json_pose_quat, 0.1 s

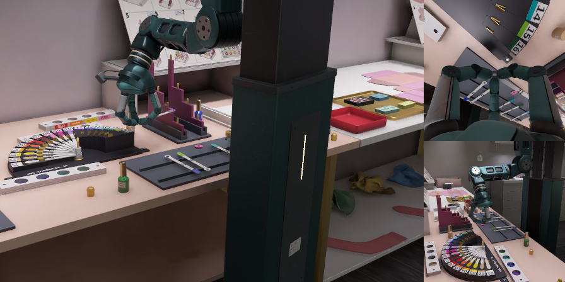R 307 11 86, 1 -3 -100, 2 -100 3, 10, tips 0 -13 136, 12 7 137, -11 6 136. Base. Camera -746 1039 564, 58 -74 -33, -78 -63 4
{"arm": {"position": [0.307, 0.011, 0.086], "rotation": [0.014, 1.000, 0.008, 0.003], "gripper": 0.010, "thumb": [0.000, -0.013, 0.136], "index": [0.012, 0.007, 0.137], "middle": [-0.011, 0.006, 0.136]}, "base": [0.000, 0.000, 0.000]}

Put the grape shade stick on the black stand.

{"arm": {"position": [0.321, 0.037, 0.089], "rotation": [0.008, 0.996, 0.090, 0.003], "gripper": 0.000, "thumb": [0.000, -0.010, 0.134], "index": [0.008, 0.004, 0.134], "middle": [-0.007, 0.004, 0.134]}}
